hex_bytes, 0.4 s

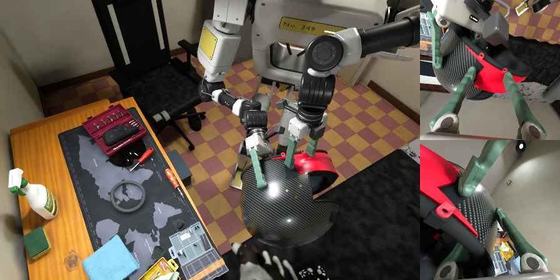R 202 707 361, 5 8 -100, -71 -70 -9, 28. L 306 651 430, 13 98 -15, 86 -4 50, 70. Camera 1022, 3 80 60, 100 -4 0

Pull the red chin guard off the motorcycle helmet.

800800800800800800FFF7B68AE7F47FD7F280B80B
